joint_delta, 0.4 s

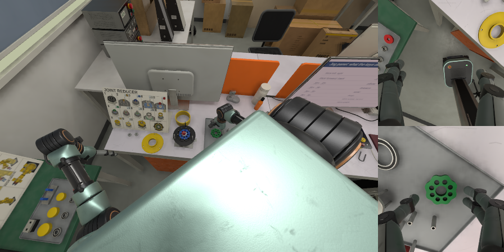R joints -11 32 79 34 -69 4, 337 -460 51, 2 0 -100, 98 -18 2, 81, tips 0 -50 146, 12 49 147, -12 49 147. L joints 17 -6 93 -6 -110 81, 501 199 243, 0 0 -100, -16 -99 0, 126, tips 0 75 145, 12 -74 147, -12 -74 147. Torso joints 892. Base. Camera 106 -42 886, 39 -30 -87, -60 -80 0

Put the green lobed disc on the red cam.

R502498495498503497501t500500500i500500500m500500500 B500500500
